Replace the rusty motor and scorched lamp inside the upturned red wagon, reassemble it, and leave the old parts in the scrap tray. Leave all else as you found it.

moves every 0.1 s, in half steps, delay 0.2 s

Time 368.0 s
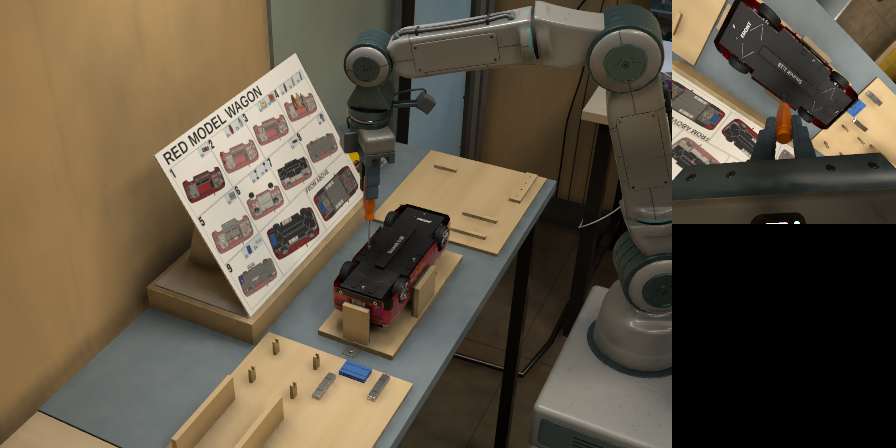C535 R511698553500600500526500403017e596628535

R499496498500406500500
R502500499500382500500
R503500500502378499500
R502500499502376499500
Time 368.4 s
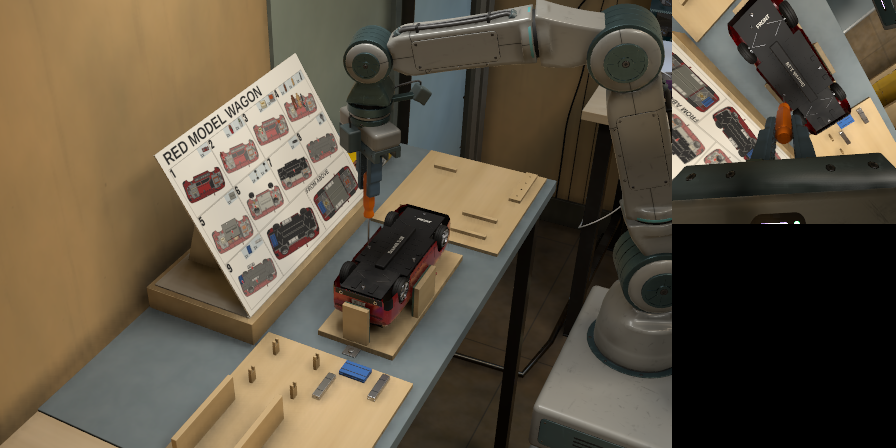C535 R510697553500600500557500418017e596628535

R500500500500378500500
R500500500500378500500
R503498500500378500500
R503500500502376499500
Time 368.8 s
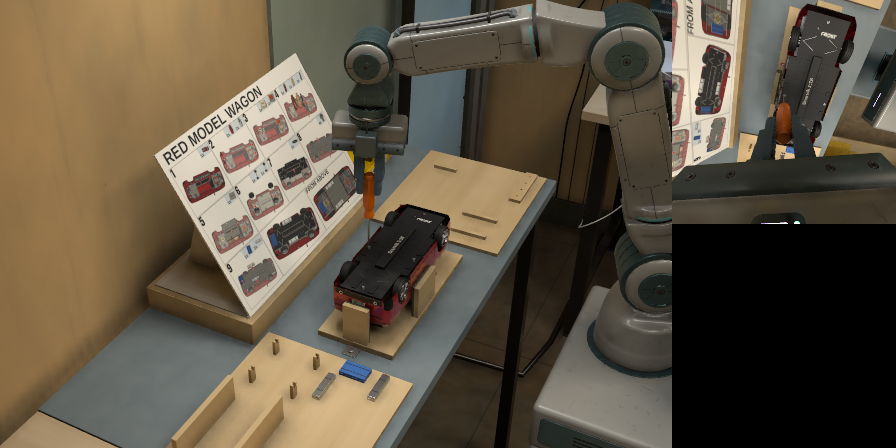C535 R511697553500600500600500504017e597627537

R503500500502376499500
R500500500502378499500
R501500502502378499500
R501500502500378500500
